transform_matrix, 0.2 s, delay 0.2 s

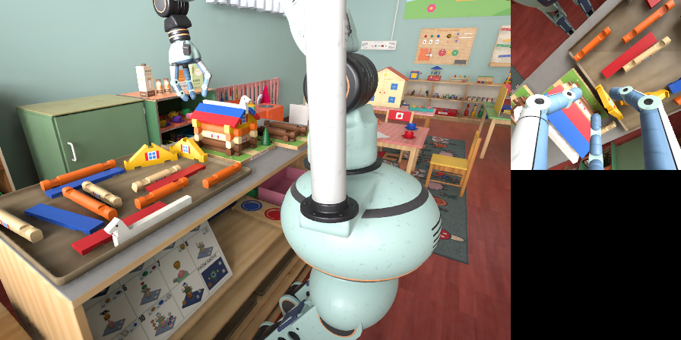R 435 -37 1061, -23 -3 -97, 89 39 -22, 47, tips 0 -32 146, 27 16 147, -27 16 147. Base. Camera -218 603 1197, 51 -76 -40, -83 -56 1
matrix: -0.385 0.895 -0.226 0.435 0.921 0.389 -0.026 -0.037 0.065 -0.218 -0.974 1.061; gripper: 0.047; thumb: 0.000 -0.032 0.146; index: 0.027 0.016 0.147; middle: -0.027 0.016 0.147
base: 0.000 0.000 0.000

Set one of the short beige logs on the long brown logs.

matrix: -0.158 0.950 -0.268 0.448 0.987 0.162 -0.007 0.059 0.037 -0.265 -0.963 1.035; thumb: 0.000 -0.033 0.147; index: 0.027 0.016 0.146
